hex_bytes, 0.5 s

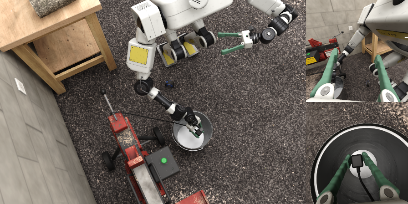R 207 2079 467, 34 89 -30, -66 0 -75, 34. L 300 1508 854, -99 14 -8, -4 27 96, 124. Camera 2295, -5 95 32, 100 6 0

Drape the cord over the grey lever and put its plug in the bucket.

53493393C7E25FA806D1C800800800800800800000
